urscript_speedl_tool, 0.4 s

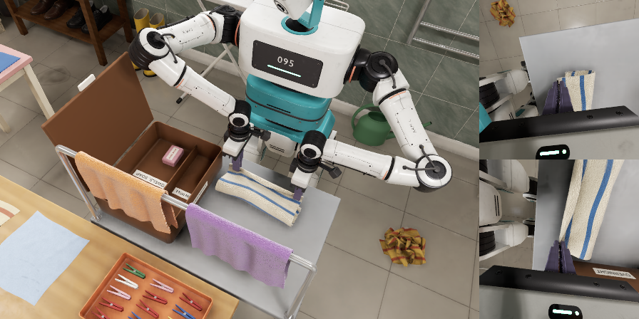R 29 1018 750, 0 100 1, -44 1 -90, 4. L 229 1018 638, 0 100 0, -44 0 -90, 4. Base. Camera 1066, 3 79 61, 100 -4 0

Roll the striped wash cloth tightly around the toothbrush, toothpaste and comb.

speedl(in_tool([0.002, -0.007, 0.034, 0.20, 0.00, 0.00]), a=5) # right
rq_move(255) # right
speedl(in_tool([-0.003, -0.009, 0.033, 0.22, -0.01, 0.00]), a=5) # left
rq_move(255) # left
set_base([0.000, 0.000, 0.000])
